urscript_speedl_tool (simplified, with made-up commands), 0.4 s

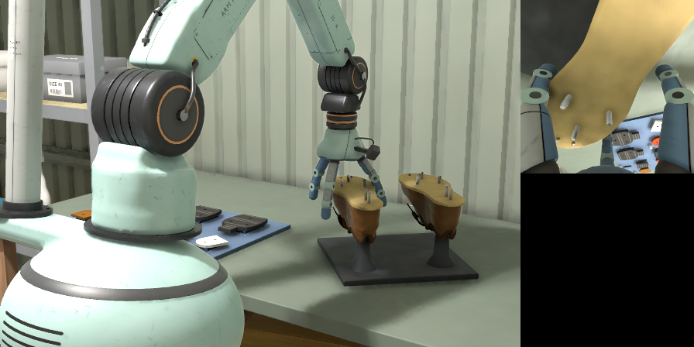R 153 400 1459, -1 100 0, -99 -1 -10, 142, tips 0 -84 145, 71 41 147, -71 41 147. Base. Camera 1295, 0 23 97, 100 1 0

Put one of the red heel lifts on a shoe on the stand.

speedl(in_tool([0.024, 0.037, -0.004, -0.01, 0.01, -0.07]), a=5)
rq_move(1)
set_thumb([0.000, 0.004, 0.000])
set_index([0.000, 0.000, 0.000])
set_middle([0.000, 0.000, 0.000])
set_base([0.000, 0.000, 0.000])
